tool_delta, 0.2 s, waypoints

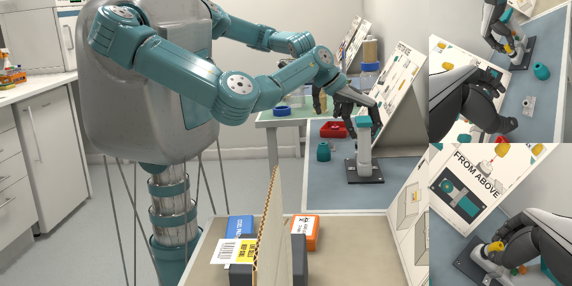R 340 361 1153, 0 100 0, 98 0 -17, 15, tips 16 31 124, 24 61 126, 6 61 125. L 302 342 1342, 0 100 0, -62 0 79, 52, tips 15 -13 124, 24 -80 125, 6 -81 125. Base. Camera 450, -3 29 96, 99 11 0

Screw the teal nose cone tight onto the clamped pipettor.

R500500503500500500485t500510497i499495499m500496498 L500500500500500500501t500500500i500500500m500500500 B500501500
